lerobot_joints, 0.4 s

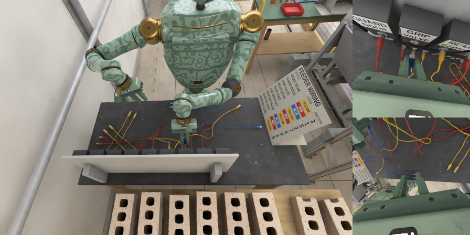R joints 58 71 -36 122 145 -120 87, 369 -287 313, -1 35 -94, 6 -94 -35, 26. L joints 60 -13 -54 72 56 -122 98, 546 -86 198, 47 2 -88, 1 -100 -2, 13. Torso joints 376. Base. Camera 859 -71 969, -51 -7 -86, -1 100 -7
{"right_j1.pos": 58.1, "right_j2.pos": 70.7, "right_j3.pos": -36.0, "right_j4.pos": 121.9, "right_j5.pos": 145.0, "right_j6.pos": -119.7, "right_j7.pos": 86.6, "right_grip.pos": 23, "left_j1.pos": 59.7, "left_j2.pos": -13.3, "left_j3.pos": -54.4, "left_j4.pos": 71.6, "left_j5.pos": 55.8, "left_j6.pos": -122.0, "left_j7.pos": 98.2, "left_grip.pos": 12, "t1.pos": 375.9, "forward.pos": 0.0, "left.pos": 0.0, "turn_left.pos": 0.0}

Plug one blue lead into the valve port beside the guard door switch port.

{"right_j1.pos": 58.2, "right_j2.pos": 70.7, "right_j3.pos": -36.0, "right_j4.pos": 121.9, "right_j5.pos": 145.0, "right_j6.pos": -119.7, "right_j7.pos": 86.6, "right_grip.pos": 23, "left_j1.pos": 60.3, "left_j2.pos": -12.6, "left_j3.pos": -54.9, "left_j4.pos": 70.6, "left_j5.pos": 54.9, "left_j6.pos": -119.1, "left_j7.pos": 96.1, "left_grip.pos": 0, "t1.pos": 375.9, "forward.pos": 0.1, "left.pos": 0.0, "turn_left.pos": 0.0}
